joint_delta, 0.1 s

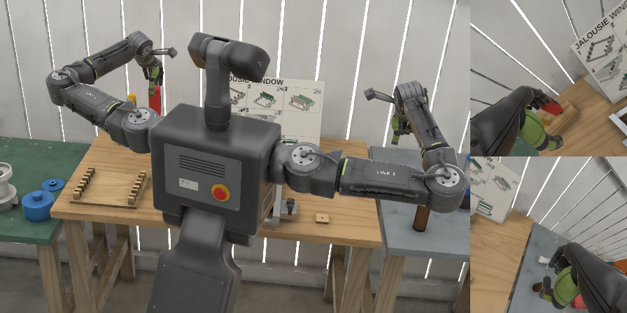R joints 115 88 -93 118 82 -77 31, 420 -393 302, 1 1 -100, 100 -1 1, 10, tips 18 29 106, 18 65 108, 6 43 74, -10 40 66, -21 39 60. L joints 108 77 -96 99 74 -70 37, 507 439 268, 0 1 -100, -98 -22 0, 70, tips 15 -4 124, 21 -90 126, 4 -89 125, -13 -90 122, -27 -91 108. Torso joints 445. Base. Camera -1128 -482 1134, 80 30 -52, 37 -93 3

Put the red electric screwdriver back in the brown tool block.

R500500500500500500500499t500500500i500500499m500500500r500500500l500500500 L518561531602542468463501t500500500i500500500m500500500r500500500l500500500 B500500500
